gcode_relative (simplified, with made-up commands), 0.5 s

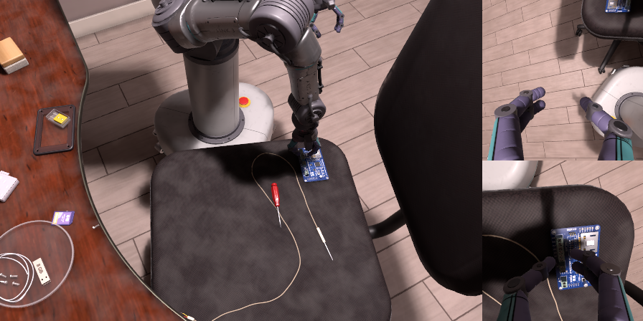R 311 -211 525, 8 3 -100, 90 43 9, 15, tips 0 -13 96, 8 13 97, -8 14 96. L 290 50 669, 38 -19 -91, -84 -48 -25, 35, tips 0 23 96, 8 -23 97, -8 -23 97. Camera 337 -774 1344, -17 51 -85, 95 31 0

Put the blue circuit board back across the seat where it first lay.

T1 G91 G1 X-0.2 Y0.0 Z-16.6 A0.0 B0.0 C0.0 S14.8
T1 M100 (thumb) 0.0 -3.1 2.0
T1 M100 (index) 0.0 0.9 1.0
T2 G91 G1 X0.0 Y0.0 Z0.0 A0.0 B0.0 C0.0 S34.6
